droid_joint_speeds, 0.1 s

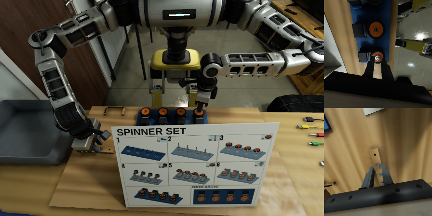R joints 78 54 -95 88 83 -74 -55, 473 -311 55, 0 0 -100, 100 0 0, 22. L joints 75 37 -93 128 -107 88 166, 301 98 97, 0 -1 -100, -96 27 0, 19. Torso joints 413. Base. Camera 701 -24 593, -62 -6 -78, -5 100 -4

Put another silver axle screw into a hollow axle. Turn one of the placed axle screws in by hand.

[0.12, -0.04, -0.32, -0.04, 0.08, 0.22, 0.03, 0.80, -0.08, -0.03, -0.07, -0.04, -0.14, -0.03, 0.12, 0.83, 0.001, 0.000, 0.000, 0.00]
